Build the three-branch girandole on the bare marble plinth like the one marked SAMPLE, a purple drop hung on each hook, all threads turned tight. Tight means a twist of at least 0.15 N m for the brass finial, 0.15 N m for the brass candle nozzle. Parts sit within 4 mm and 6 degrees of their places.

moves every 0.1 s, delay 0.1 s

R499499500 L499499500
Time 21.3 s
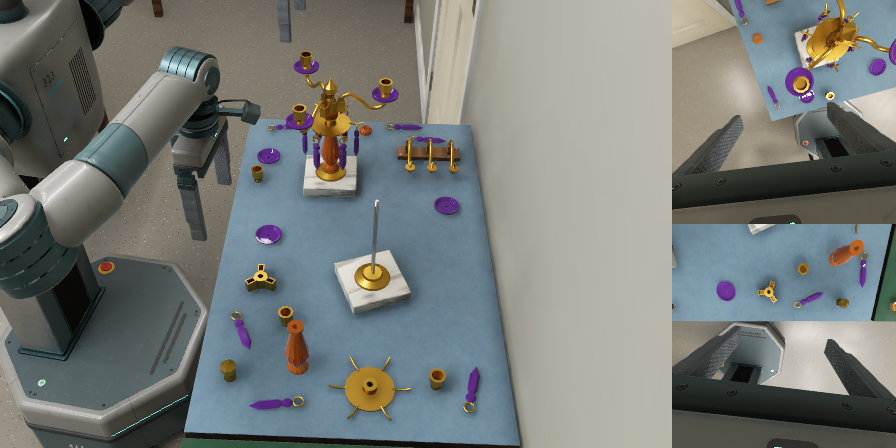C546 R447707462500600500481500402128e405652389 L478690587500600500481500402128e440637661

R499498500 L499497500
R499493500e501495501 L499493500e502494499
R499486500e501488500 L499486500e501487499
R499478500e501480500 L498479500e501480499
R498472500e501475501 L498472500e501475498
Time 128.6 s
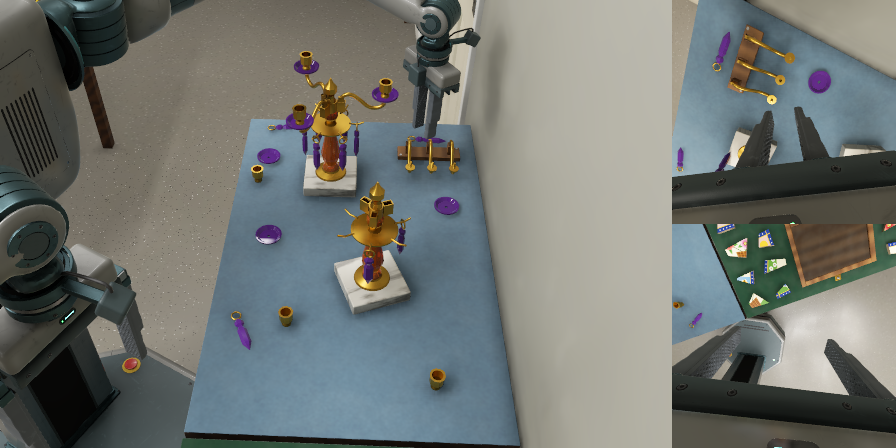C546 R434665345500600500449500414128e370610290 L548730548499600499545500411032e471640576

L496535576501531499500
L498541571501529499500
L499546565501527499500e516512487
L500548552501523499500
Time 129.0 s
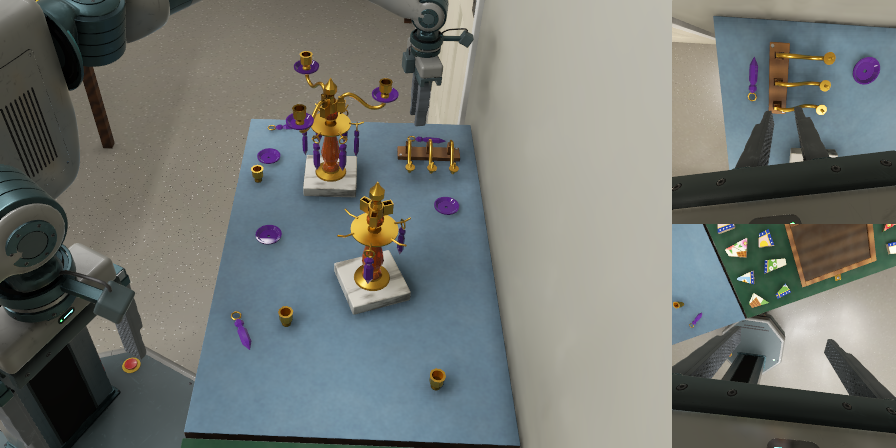C546 R434665345500600500449500414128e370610290 L548742573499600499511499401032e469642578

L501546535501517498500
L500536519501511499500
L499522508
L499508502
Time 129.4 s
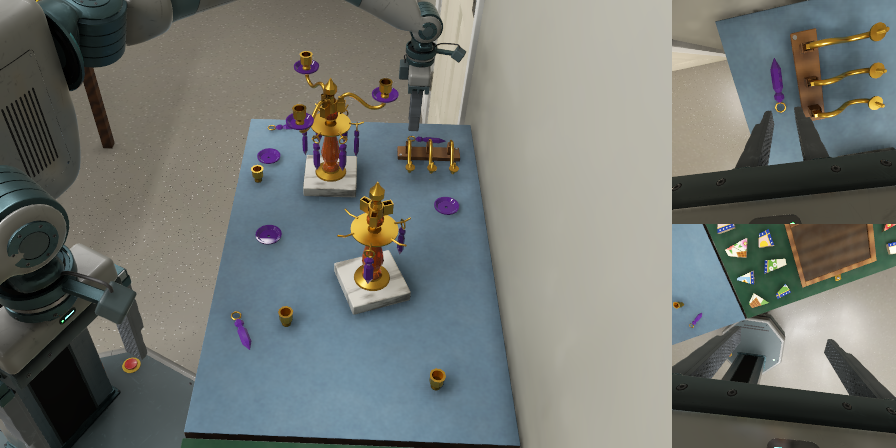C546 R434665345500600500449500414128e370610290 L548758587499600499489499401032e476647572

hold
hold
hold
hold
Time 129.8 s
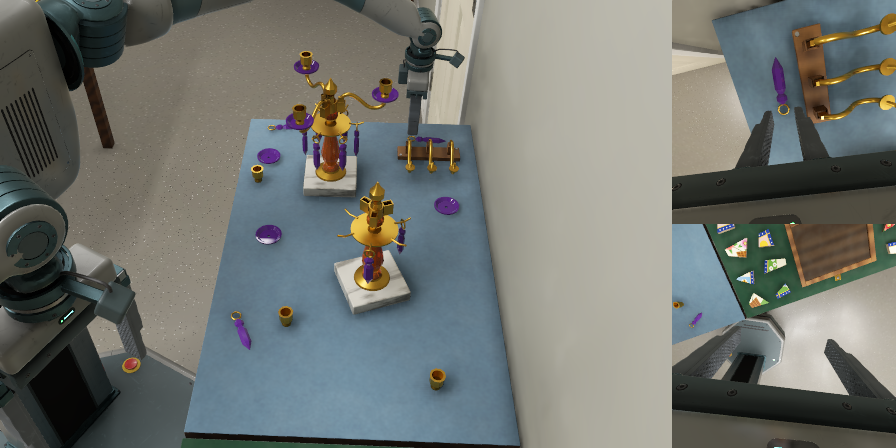C546 R434665345500600500449500414128e370610290 L548760588500600500487500401032e477649570

hold
hold
L498498498
hold
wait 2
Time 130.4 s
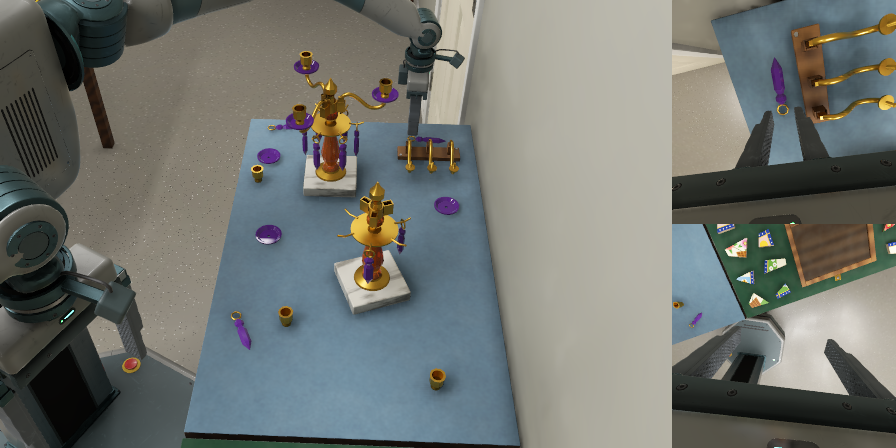C546 R434665345500600500449500414128e370610290 L548760587500600500487500401032e477649571

L499510500500500499497
L500522501
L500527501
L500523501
L499514500
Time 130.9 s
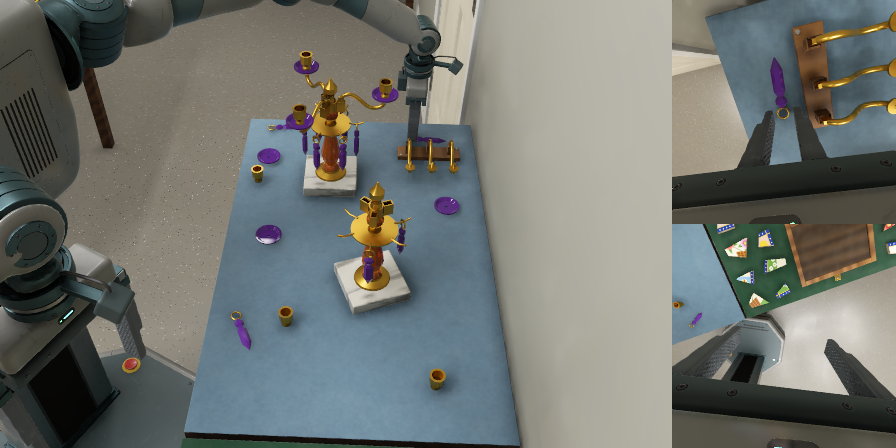C546 R434665345500600500449500414128e370610290 L548766587500600500487500401029e478652568

hold
hold
hold
hold
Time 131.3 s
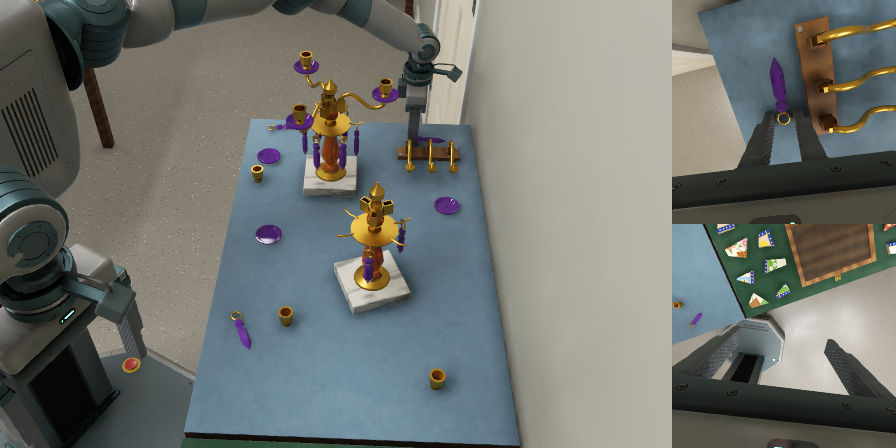C546 R434665345500600500449500414128e370610290 L548769587500600500487500401029e480655566

hold
L499499500500500500497
hold
L499499499500500500497
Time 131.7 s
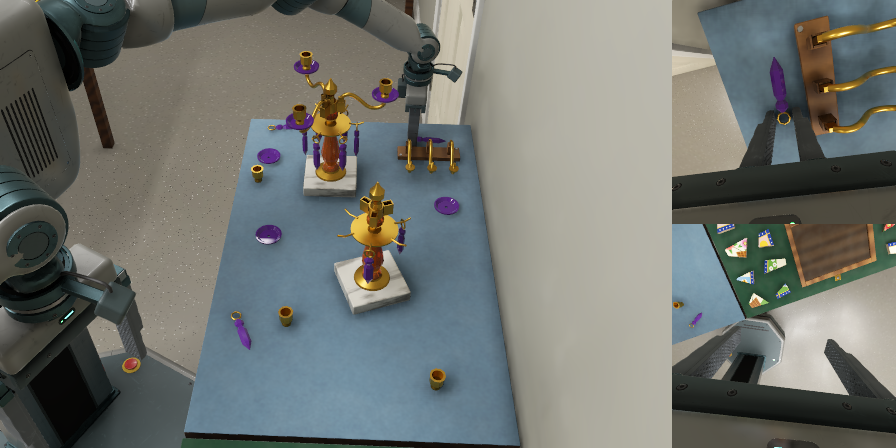C546 R434665345500600500449500414128e370610290 L548769588500600500487500401026e480655566

hold
L499499499500500500497
hold
hold
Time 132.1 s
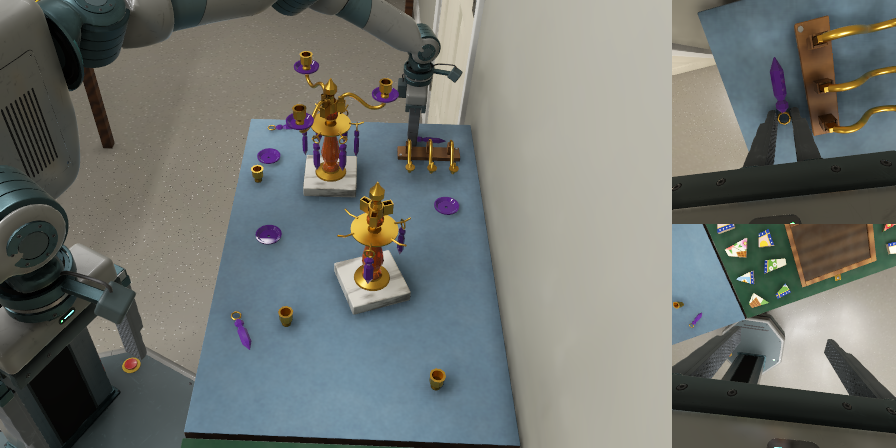C546 R434665345500600500449500414128e370610290 L548769588500600500487500401021e480655566

hold
L498493499
L498483499
L499466500
L499448500
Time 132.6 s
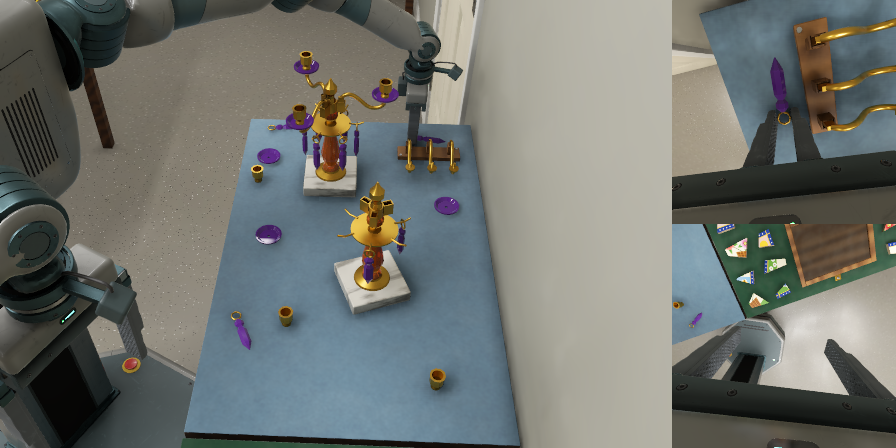C546 R434665345499600500449500414128e370610290 L548767587500600500487500401021e479654567

L498433498
L498424495
L499422486
L501426474
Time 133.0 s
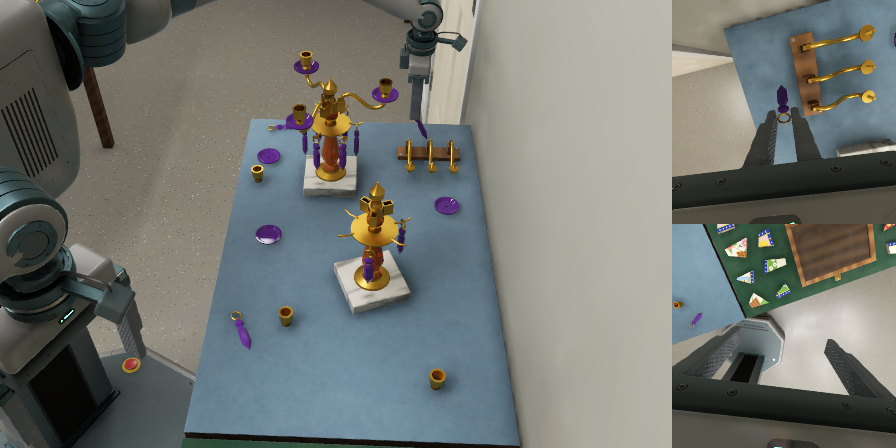C546 R434665345500600500449500414128e370610290 L548746586500600500487500401022e472644575

L502435459
L504446444
L505458431
L506469424
